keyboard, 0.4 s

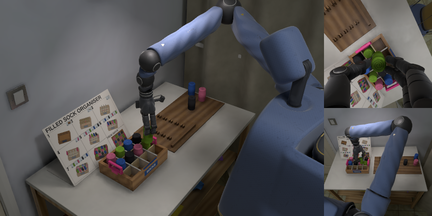R -67 972 1273, 1 100 0, 29 0 -96, 35, tips 0 -29 176, 15 29 178, -15 28 178. Base. Camera 1960, 0 56 83, 100 0 0

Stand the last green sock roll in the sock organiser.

> a47 s84 e4 x15
